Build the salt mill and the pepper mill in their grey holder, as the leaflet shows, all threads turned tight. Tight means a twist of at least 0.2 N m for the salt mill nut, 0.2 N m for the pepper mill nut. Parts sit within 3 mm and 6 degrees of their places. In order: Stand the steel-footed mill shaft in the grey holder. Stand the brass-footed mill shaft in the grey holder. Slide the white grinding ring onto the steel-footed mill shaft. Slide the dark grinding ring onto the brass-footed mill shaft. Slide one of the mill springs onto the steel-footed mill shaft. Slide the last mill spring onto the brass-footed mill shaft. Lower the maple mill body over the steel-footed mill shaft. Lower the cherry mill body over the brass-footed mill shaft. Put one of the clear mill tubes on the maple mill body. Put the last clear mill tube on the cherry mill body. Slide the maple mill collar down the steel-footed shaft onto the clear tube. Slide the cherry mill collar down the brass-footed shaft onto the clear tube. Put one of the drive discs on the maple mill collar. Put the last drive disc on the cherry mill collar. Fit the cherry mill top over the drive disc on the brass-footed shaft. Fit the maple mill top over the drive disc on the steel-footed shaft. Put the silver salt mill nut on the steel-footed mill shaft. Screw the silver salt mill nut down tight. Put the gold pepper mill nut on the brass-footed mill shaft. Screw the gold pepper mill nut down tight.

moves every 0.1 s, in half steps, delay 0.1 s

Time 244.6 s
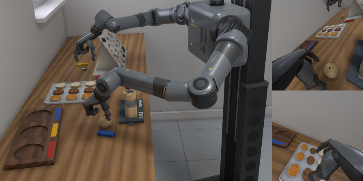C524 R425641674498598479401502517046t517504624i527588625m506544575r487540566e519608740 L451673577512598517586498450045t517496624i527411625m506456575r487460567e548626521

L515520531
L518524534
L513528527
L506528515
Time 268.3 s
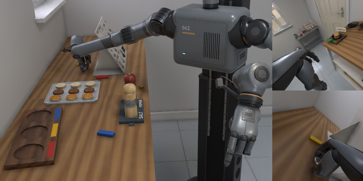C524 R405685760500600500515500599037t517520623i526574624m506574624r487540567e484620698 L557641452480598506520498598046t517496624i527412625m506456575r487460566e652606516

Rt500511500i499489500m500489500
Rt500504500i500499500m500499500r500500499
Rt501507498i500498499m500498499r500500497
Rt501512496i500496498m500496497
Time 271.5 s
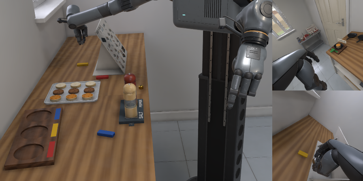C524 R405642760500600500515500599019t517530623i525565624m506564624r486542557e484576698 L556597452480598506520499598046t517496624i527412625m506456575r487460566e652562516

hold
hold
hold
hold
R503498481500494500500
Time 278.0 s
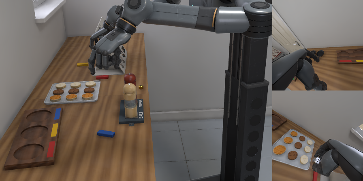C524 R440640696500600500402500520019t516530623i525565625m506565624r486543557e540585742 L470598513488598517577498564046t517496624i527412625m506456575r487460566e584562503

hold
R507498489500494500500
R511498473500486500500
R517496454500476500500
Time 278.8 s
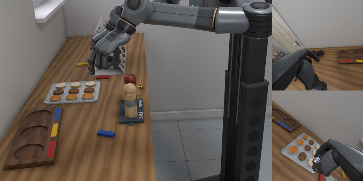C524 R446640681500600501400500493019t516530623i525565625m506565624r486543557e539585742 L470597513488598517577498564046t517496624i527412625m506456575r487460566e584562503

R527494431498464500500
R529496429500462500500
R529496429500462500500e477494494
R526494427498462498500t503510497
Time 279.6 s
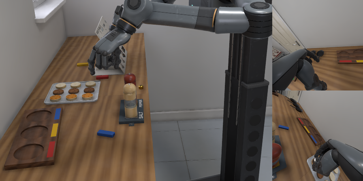C524 R458638650499600501419500442019t518530623i525565625m506564624r486543557e529585737 L470597513488598517577499564046t517496624i527412625m506456575r487460566e584562503

R529494429498462500500
R529494431500462500500
R529494429500464498500t500510498m500496499
R529494429500464498500
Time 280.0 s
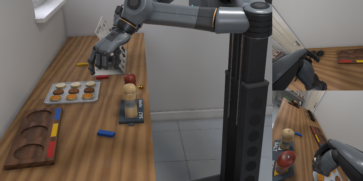C524 R464637635499600501438500422019t518530623i525565625m506564624r486543557e522587732 L470597513488598517577499564046t517496624i527412625m506456575r487460566e584562503

R527494429498462500500
R527496431498462500500
R529496431500464500500
R529494429500464500500
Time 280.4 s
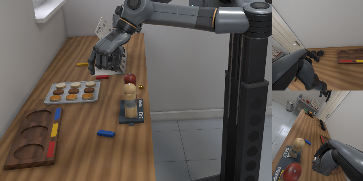C524 R470636620500600500462500408019t517530623i525565625m506565624r486543557e513588723 L470597513488598517577499564046t517496624i527412625m506456575r487460566e584562503

R529494429498464498500
R527496433498464498500
R524500439500468500500
R519506454500476500500
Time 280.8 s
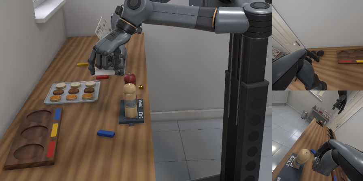C524 R476636605500600500488500401019t517530623i525565625m506565624r486543557e505588712 L470597513488598517577499564046t517496624i527412625m506456575r487460566e584562503

R513512470500484500500
R507514487
R502512498
R500506500498500500500
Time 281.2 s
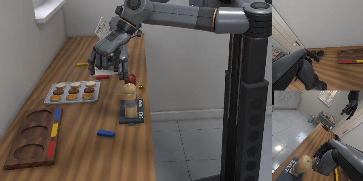C524 R478638599500600500498500400019t517530623i525565625m506565624r486543557e504589708 L470597513488598517577498564046t517496624i527412625m506456575r487460566e584562503

hold
hold
hold
hold
R508502503
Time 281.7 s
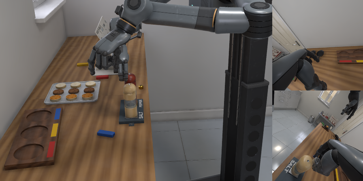C524 R478639599500600500498500400019t517530623i525565625m506565624r486543557e504590708 L470597513488598517577498564046t517496624i527412625m506456575r487460566e584562503

R517506504
R523508504
R525510503
R516512502
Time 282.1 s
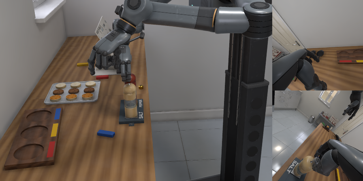C524 R482640600500600500498500400019t517530623i525565625m506565624r486543557e506591709 L470597513488598517577498564046t517496624i527412625m506456575r487460566e584562503

R508510501
R502508500
R500508500
R500506500
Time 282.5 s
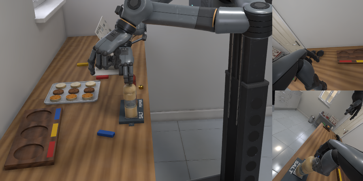C524 R483643600500600500498500400019t517530623i525565625m506565624r486543557e507592709 L470597513488598517577498564046t517496624i527412625m506456575r487460566e584562503

R500504500
hold
hold
R500500500500514500500
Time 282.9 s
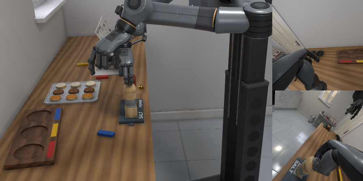C524 R483643600500600500498500400019t517530623i525565625m506565624r486543557e507592709 L470597513488598517577499564046t517496624i527412625m506456575r487460566e584562503

R500500500500530500500
R502500500500550500500
R502500500500568500500
R502500500500582500500
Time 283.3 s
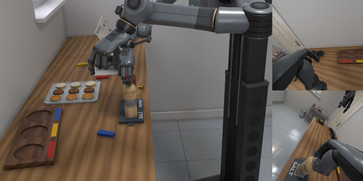C524 R483643599500600500464500407019t516530623i525565625m506565625r486543557e514600709 L470597513488598517577498564046t517496624i527412625m506456575r487460566e584562503

R502500500500592500500
R500500498500596502500
R500500498500596502500
R500500498502596500500e543540417
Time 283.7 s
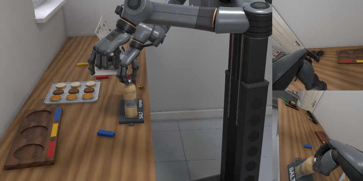C524 R483643599500600499413500451019t516530623i525565625m506565625r486543557e527613697 L470597513488598517577498564046t517496624i527412625m506456575r487460566e584562503

R502500498502592500500
R502500498502582500500
R502500500502566500500
R502500500502546502500
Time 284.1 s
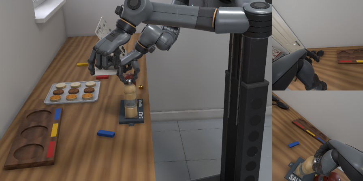C524 R483643599500600499400501509019t516530623i525565625m506565625r486543557e534617680 L470598513488598517577498564046t517496624i527412625m506456575r487460566e584562503

R502500500502530502500
R500498502500516500500
hold
R500496500
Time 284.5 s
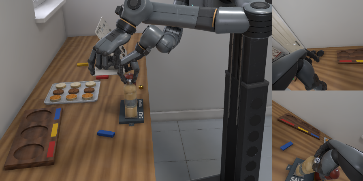C524 R483643599500600499403500524019t516530623i525565625m506565625r486543557e536618676 L470597513488598517577498564046t517496624i527412625m506456575r487460566e584562503

hold
R500496500
hold
hold
R500498504500496500500t502509498
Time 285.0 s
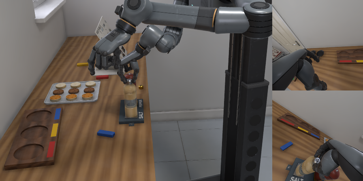C524 R483643599500600500403500524019t516530623i525565625m506565625r486543557e535618676 L470597513488598517577498564046t517496624i527412625m506456575r487460566e584562503

R499500506500490500500t501504499i500497499m500498499e490498517
R499500506500476500500t499500500i500501500m500501500
R498500504500458500500t499499500
R498502502500430500500t499498500i500502500m500502500
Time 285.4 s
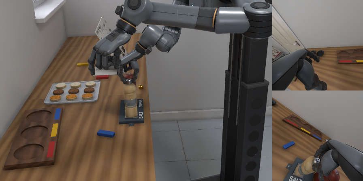C524 R483643599500600500400500506021t517528624i525566625m506566625r486543557e533617682 L470597513488598517577498564046t517496624i527412625m506456575r487460566e584562503

R496502500500406500500t500498500i500502500m500503500e462476593
R496500500500394500500t500498500i500503500
R498500500500392500500i500502500
R498500500498392500500t500499499e438436577
